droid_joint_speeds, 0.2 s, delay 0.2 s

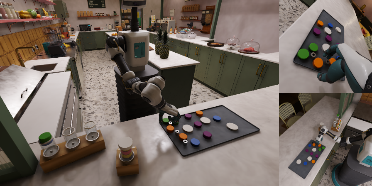R joints 42 -8 79 30 -105 -59, 560 -68 74, 0 0 -100, 24 97 0, 54, tips 15 12 124, 24 81 125, 6 82 125, -10 40 66, -21 39 60. Torso joints 429. Base. Camera 1032 -446 580, -80 36 -48, 42 91 -2

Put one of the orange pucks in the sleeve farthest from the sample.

[0.00, 0.00, 0.00, 0.00, 0.00, 0.00, 0.43, 0.000, 0.000, 0.000, 0.000, 0.000, 0.000, 0.000, 0.000, 0.000, 0.000, 0.000, 0.000, 0.000, 0.000, 0.000, 0.000, 0.000, 0.000, 0.00]
